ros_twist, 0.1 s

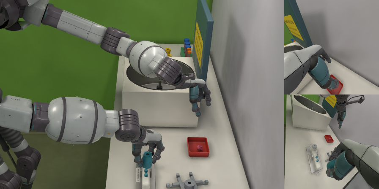R 807 -252 194, 0 1 -100, 50 86 0, 30, tips 22 29 153, 30 78 154, 6 80 155. L 951 97 235, 41 -12 -90, -29 -96 -1, 47, tips 21 -12 152, 21 -104 154, 9 -54 93. Base. Camera 1110 -1410 1215, -23 82 -53, 96 29 3

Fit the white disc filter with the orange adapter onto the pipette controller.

right_twist: {linear: {x: 0.000, y: 0.000, z: 0.000}, angular: {x: 0.00, y: 0.00, z: 0.00}}
right_gripper: {position: 0.015}
right_thumb: {thumb_x: 0.000, thumb_y: 0.000, thumb_z: 0.000}
right_index: {index_x: 0.000, index_y: 0.000, index_z: 0.000}
right_middle: {middle_x: 0.000, middle_y: 0.000, middle_z: 0.000}
left_twist: {linear: {x: -0.125, y: 0.064, z: 0.183}, angular: {x: -0.06, y: -0.08, z: -0.57}}
left_gripper: {position: 0.034}
left_thumb: {thumb_x: 0.007, thumb_y: -0.034, thumb_z: -0.056}
left_index: {index_x: 0.006, index_y: 0.031, index_z: -0.052}
left_middle: {middle_x: 0.000, middle_y: 0.000, middle_z: 0.000}
cmd_vel: {linear: {x: 0.000, y: 0.000}, angular: {z: 0.00}}
